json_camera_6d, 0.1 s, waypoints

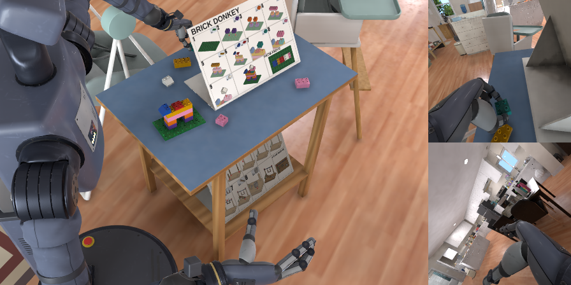R 125 163 880, 51 -71 49, 86 41 -29, 96, tips 15 -12 123, 21 106 124, 4 106 125, -13 107 122, -28 104 102. L -83 -374 1788, 39 72 57, -46 69 -56, 15, tips 15 -25 124, 16 -65 125, 7 -45 63, -10 -41 57, -21 -41 51. Base. Camera 1936, -1 -64 -77
{"right": {"position": [0.125, 0.163, 0.880], "rotation": [-0.004, -0.571, -0.821, 0.861, 0.415, -0.293], "gripper": 0.096, "thumb": [0.015, -0.012, 0.123], "index": [0.021, 0.106, 0.124], "middle": [0.004, 0.106, 0.125], "ring": [-0.013, 0.107, 0.122], "little": [-0.028, 0.104, 0.102]}, "left": {"position": [-0.083, -0.374, 1.788], "rotation": [0.799, 0.044, -0.600, -0.458, 0.690, -0.560], "gripper": 0.015, "thumb": [0.015, -0.025, 0.124], "index": [0.016, -0.065, 0.125], "middle": [0.007, -0.045, 0.063], "ring": [-0.010, -0.041, 0.057], "little": [-0.021, -0.041, 0.051]}, "base": [0.000, 0.000, 0.000]}

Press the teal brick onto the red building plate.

{"right": {"position": [0.125, 0.164, 0.879], "rotation": [-0.004, -0.571, -0.821, 0.861, 0.415, -0.293], "gripper": 0.096, "thumb": [0.015, -0.012, 0.123], "index": [0.021, 0.106, 0.124], "middle": [0.004, 0.106, 0.125], "ring": [-0.013, 0.107, 0.122], "little": [-0.028, 0.104, 0.102]}, "left": {"position": [-0.090, -0.374, 1.776], "rotation": [0.818, 0.015, -0.575, -0.412, 0.712, -0.568], "gripper": 0.000, "thumb": [0.019, -0.057, 0.111], "index": [0.021, -0.032, 0.110], "middle": [0.007, -0.044, 0.063], "ring": [-0.010, -0.042, 0.056], "little": [-0.021, -0.042, 0.051]}, "base": [0.000, 0.000, 0.000]}
